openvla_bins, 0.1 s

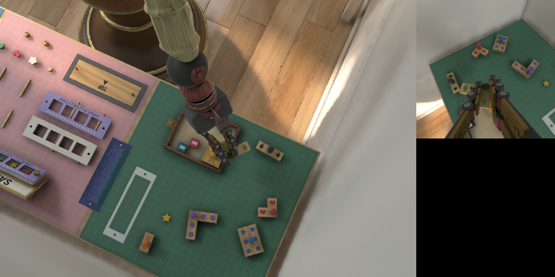R 46 33 1197, 31 63 71, -82 56 -14, 14. Base. Camera 1310, 1 -22 -98

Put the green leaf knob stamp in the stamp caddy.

122 127 129 127 127 114 0 128 128 128
